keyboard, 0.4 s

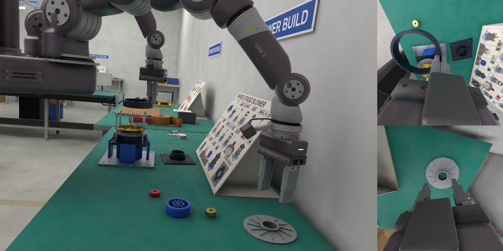R 213 238 593, -1 100 -1, 46 0 -89, 56. L -130 119 1094, 1 100 1, 98 0 -21, 5. Base. Camera 326, 2 18 98, 100 -9 0

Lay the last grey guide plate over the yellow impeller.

L> d2 r13 s80 q14 x5
